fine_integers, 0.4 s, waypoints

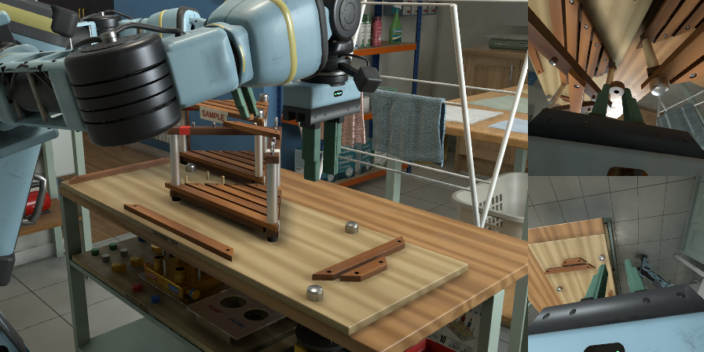R 440 -456 269, 0 0 -100, -91 -41 0, 31. L 596 196 218, 19 -35 -92, 88 48 0, 23. Base. Camera 41 -1185 510, 38 88 -29, 92 -40 0
44045,-45560,26947,-26345,17084,29,3143,59616,19599,21766,14196,23794,-2949,2340,0,0,0

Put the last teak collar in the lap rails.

44058,-45580,26864,-26365,17081,124,3143,62326,11241,25966,18564,20990,-3894,2,-17,37,4
